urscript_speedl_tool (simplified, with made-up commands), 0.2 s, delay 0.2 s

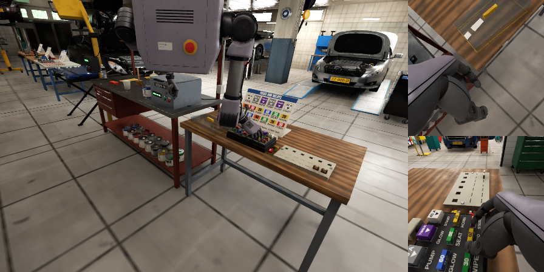R 363 542 1101, 44 81 39, 60 6 -80, 20, tips 14 22 124, 23 71 125, 5 44 71, -11 41 63, -27 38 58. L -248 414 1435, -41 82 -41, -72 -56 -41, 24, tips 15 -20 124, 23 -73 125, 5 -44 74, -11 -40 66, -27 -38 59. Base. Camera 631, 2 46 89, 100 -4 0

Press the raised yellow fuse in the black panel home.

right: speedl(in_tool([0.007, 0.001, 0.004, -0.05, -0.28, 0.07]), a=5)
right: rq_move(253)
right: set_thumb([0.002, 0.035, 0.000])
right: set_index([-0.001, -0.035, 0.000])
right: set_middle([0.000, 0.000, 0.000])
right: set_ring([0.000, 0.000, 0.000])
right: set_little([0.000, 0.000, 0.000])
left: speedl(in_tool([0.000, 0.000, 0.000, 0.00, 0.00, 0.00]), a=5)
left: rq_move(192)
left: set_thumb([0.000, 0.000, 0.000])
left: set_index([0.000, 0.000, 0.000])
left: set_middle([0.000, 0.000, 0.000])
left: set_ring([0.000, 0.000, 0.000])
left: set_little([0.000, 0.000, 0.000])
set_base([0.000, 0.000, 0.00])
